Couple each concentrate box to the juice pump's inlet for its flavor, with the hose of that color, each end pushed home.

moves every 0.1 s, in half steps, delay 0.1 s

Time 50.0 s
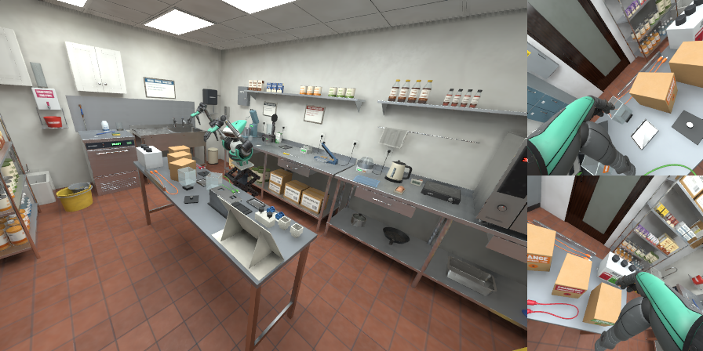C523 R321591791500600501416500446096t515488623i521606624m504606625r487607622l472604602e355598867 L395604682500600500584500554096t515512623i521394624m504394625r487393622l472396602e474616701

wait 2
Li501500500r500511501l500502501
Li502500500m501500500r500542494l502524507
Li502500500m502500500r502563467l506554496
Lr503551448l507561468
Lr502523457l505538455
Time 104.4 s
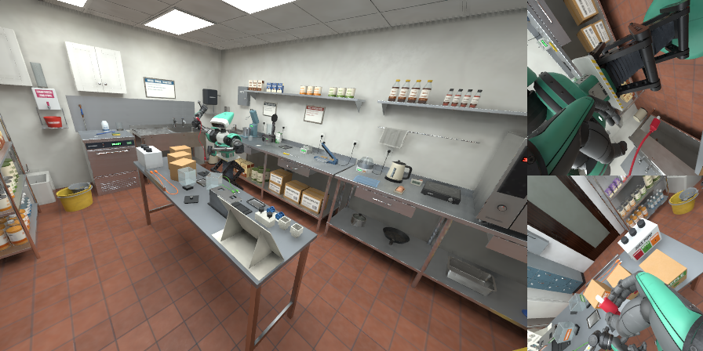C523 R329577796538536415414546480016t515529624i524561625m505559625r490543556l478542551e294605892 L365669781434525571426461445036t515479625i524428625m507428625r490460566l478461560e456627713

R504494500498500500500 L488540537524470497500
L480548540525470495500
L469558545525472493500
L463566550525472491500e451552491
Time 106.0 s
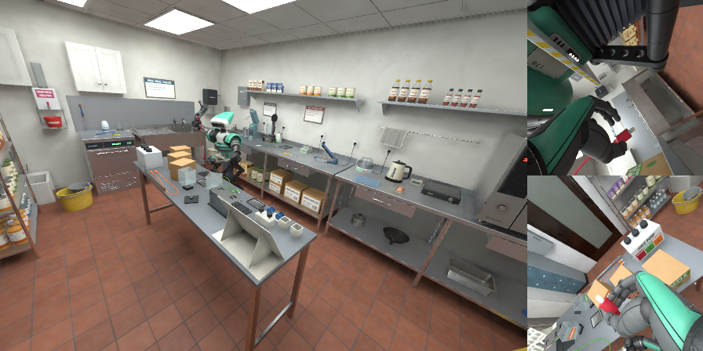C523 R330575797538534414413546479016t515529624i524561625m505559625r490543556l478542551e294604892 L350695800409511540460499408036t515479625i524428625m507428625r490460566l478461560e447653714

hold
hold
hold
hold
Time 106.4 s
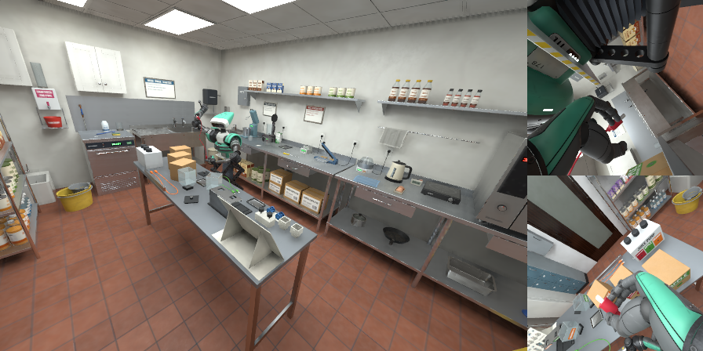C523 R330575797538534414413546479016t515529624i524561625m505559625r490543556l478542551e294604892 L350695800409511540460499408036t515479625i524428625m507428625r490460566l478461560e447653714

hold
hold
hold
hold
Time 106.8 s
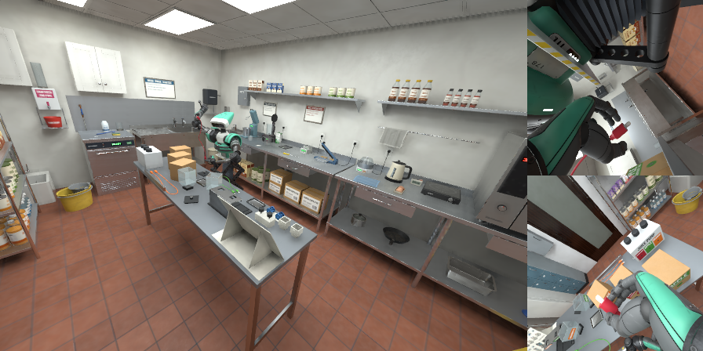C523 R330575797538534414413546479016t515529624i524561625m505559625r490543556l478542551e294604892 L350695800409511540460499408036t515479625i524428625m507428625r490460566l478461560e447653714

hold
hold
hold
hold
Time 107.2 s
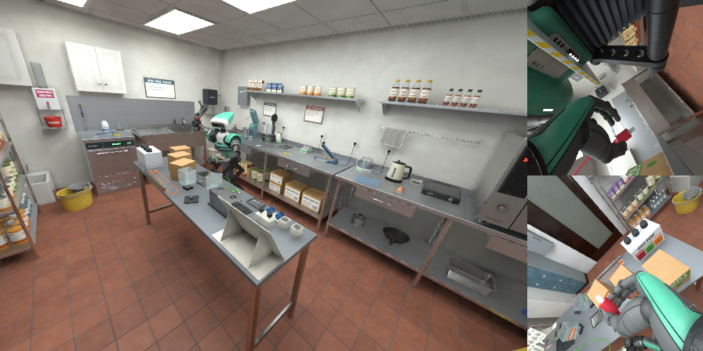C523 R330575797538534414413546479016t515529624i524561625m505559625r490543556l478542551e294604892 L350695800409511540460499408036t515479625i524428625m507428625r490460566l478461560e446653714

hold
hold
Rt503527490i497488496m500485492
hold
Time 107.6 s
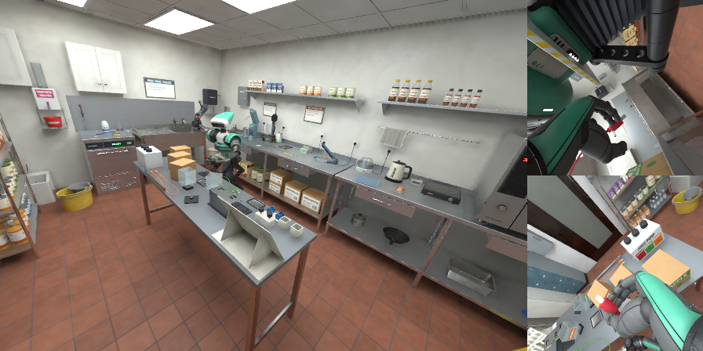C523 R330575797538534414413546479016t515529624i524561625m505559625r490543556l478542551e294604892 L350695800409511540460499408036t515479625i524428625m507428625r490460566l478461560e446653714

hold
Ri499489496
hold
hold
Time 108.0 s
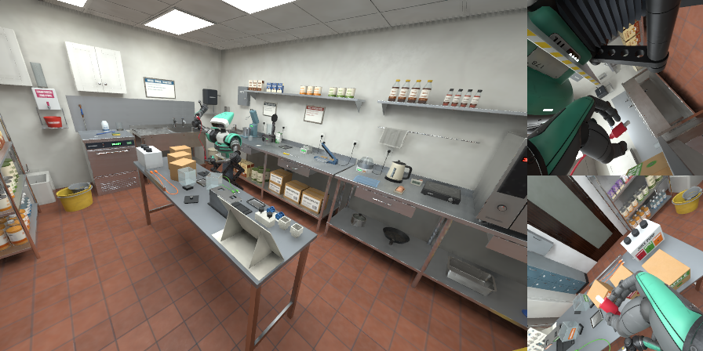C523 R330575797538534414413546479016t514529624i522561625m506559625r490543556l478542551e294604892 L350695800409511540460499408036t515479625i524428625m507428625r490460566l478461560e447653714

hold
hold
hold
hold
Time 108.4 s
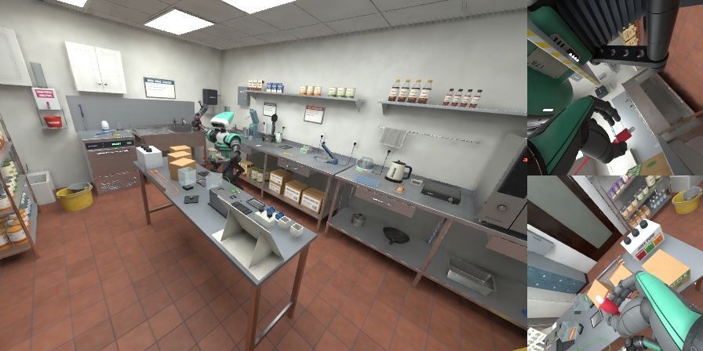C523 R330575797538534414413546479016t514529624i523561625m506559625r490543556l478542551e294604892 L350695800409511540460499408036t515479625i524428625m507428625r490460566l478461560e447653714

hold
hold
hold
hold
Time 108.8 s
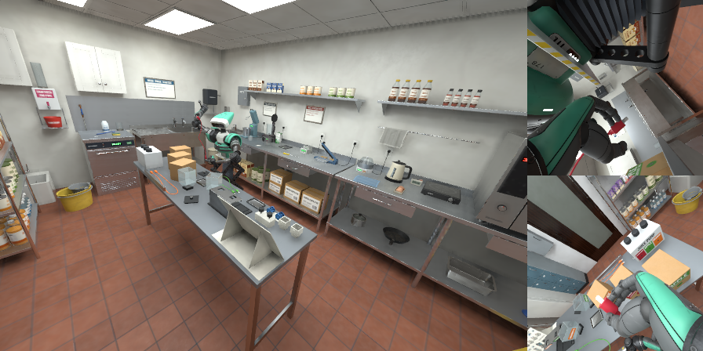C523 R330575797538534414413546479016t514529624i523561625m506559625r490543556l478542551e294604892 L350695800409511540460499408036t515479625i524428625m507428625r490460566l478461560e447653714

hold
hold
hold
hold
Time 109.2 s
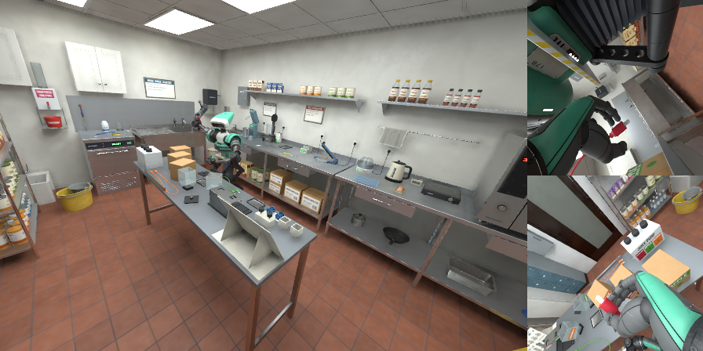C523 R330575797538534414413546479016t514529624i523561625m506559625r490543556l478542551e294604892 L350695800409511540460499408036t515479625i524428625m507428625r490460566l478461560e447653714

hold
hold
hold
hold
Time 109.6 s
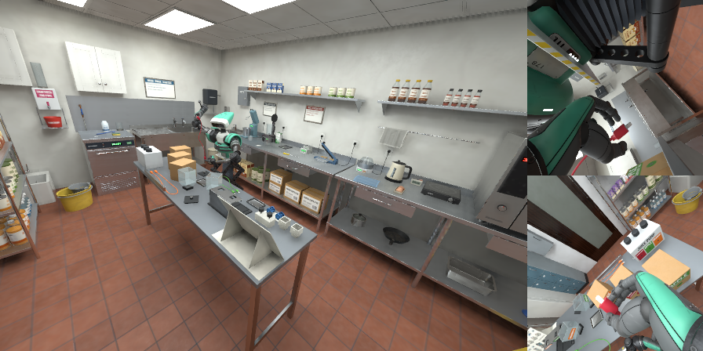C523 R330575797538534414413546479016t514529624i523561625m506559625r490543556l478542551e294604892 L350695800409511540460499408036t515479625i524428625m507428625r490460566l478461560e447653714

hold
hold
hold
hold
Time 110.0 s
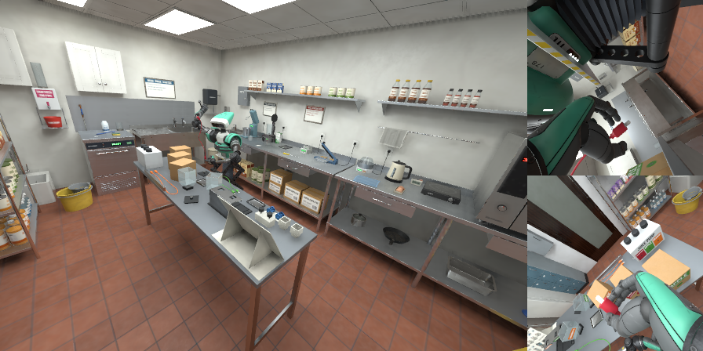C523 R330575797538534414413546479016t514529624i523561625m506559625r490543556l478542551e294604892 L350695800409511540460499408036t515479625i524428625m507428625r490460566l478461560e447653714

L497496506504502496500
L495492510509504495500
L492488517513508491500
L490486521515508490500
L486486521513508489500
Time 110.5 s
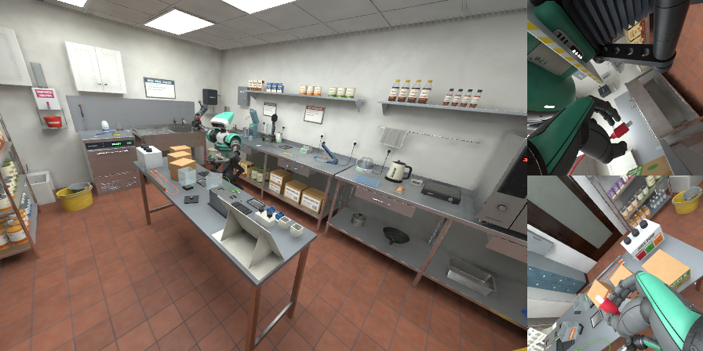C523 R330575797538534414413546479016t514529624i523561625m506559625r490543556l478542551e294604892 L350693802411512543457505410036t515479625i524428625m507428625r490460566l478461560e444654714

L486490519511506491500
L484494516507504495500
L480500514
L481502512
